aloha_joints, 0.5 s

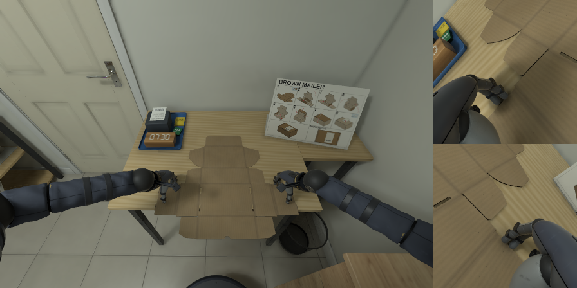R joints 25 52 -54 97 36 -49 34, 491 -277 21, -12 -3 -99, 97 20 -12, 80, tips 15 -1 124, 24 94 126, 6 94 126, -10 40 66, -22 39 60. L joints 53 48 -93 98 31 -47 61, 495 198 21, -13 3 -99, -97 22 13, 80, tips 15 1 124, 24 -94 125, 6 -94 126, -10 -40 66, -22 -39 60. Torso joints 787. Base. Head 0 48. Camera 128 0 717, 67 0 -74, 0 -100 0
[0.932, 0.831, -1.617, 1.712, 0.537, -0.828, 1.072, 0.83, 0.015, 0.001, 0.124, 0.024, -0.094, 0.125, 0.006, -0.094, 0.126, -0.010, -0.040, 0.066, -0.022, -0.039, 0.060, 0.440, 0.911, -0.940, 1.695, 0.621, -0.859, 0.593, 0.83, 0.015, -0.001, 0.124, 0.024, 0.094, 0.126, 0.006, 0.094, 0.126, -0.010, 0.040, 0.066, -0.022, 0.039, 0.060, 0.787, 0.000, 0.000, 0.000, -0.002, 0.836]

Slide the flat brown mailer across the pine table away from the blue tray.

[0.937, 0.840, -1.638, 1.733, 0.530, -0.834, 1.093, 0.78, 0.015, -0.003, 0.124, 0.024, -0.091, 0.126, 0.007, -0.091, 0.126, -0.010, -0.040, 0.066, -0.021, -0.039, 0.060, 0.430, 0.924, -0.941, 1.717, 0.625, -0.870, 0.603, 0.86, 0.015, -0.004, 0.124, 0.024, 0.096, 0.126, 0.007, 0.097, 0.125, -0.010, 0.040, 0.067, -0.021, 0.039, 0.060, 0.787, 0.000, 0.000, 0.000, -0.004, 0.838]
